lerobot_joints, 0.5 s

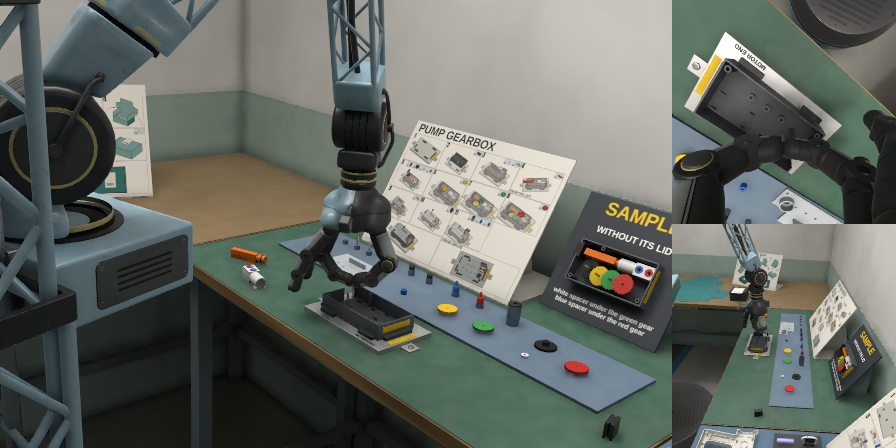R joints 31 36 21 127 -36 22 -89, 558 -116 68, 1 -1 -100, -32 95 -1, 0, tips 0 -12 158, 30 96 176, 0 8 160, -30 95 176. Torso joints 538. Camera -465 -759 579, 79 53 -32, 57 -82 5
{"j1.pos": 30.8, "j2.pos": 36.3, "j3.pos": 20.9, "j4.pos": 126.6, "j5.pos": -35.5, "j6.pos": 22.1, "j7.pos": -88.9, "grip.pos": 0, "thumb_x.pos": 0.0, "thumb_y.pos": -11.6, "thumb_z.pos": 158.4, "index_x.pos": 30.3, "index_y.pos": 95.6, "index_z.pos": 175.6, "middle_x.pos": 0.0, "middle_y.pos": 8.0, "middle_z.pos": 160.4, "ring_x.pos": -30.3, "ring_y.pos": 95.4, "ring_z.pos": 175.6, "t1.pos": 538.4}

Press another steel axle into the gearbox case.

{"j1.pos": 29.3, "j2.pos": 38.0, "j3.pos": 18.3, "j4.pos": 127.1, "j5.pos": -37.5, "j6.pos": 19.6, "j7.pos": -87.5, "grip.pos": 0, "thumb_x.pos": 0.0, "thumb_y.pos": -1.2, "thumb_z.pos": 151.7, "index_x.pos": 30.3, "index_y.pos": 94.9, "index_z.pos": 176.2, "middle_x.pos": 0.0, "middle_y.pos": -8.5, "middle_z.pos": 149.9, "ring_x.pos": -30.3, "ring_y.pos": 95.0, "ring_z.pos": 176.0, "t1.pos": 538.5}
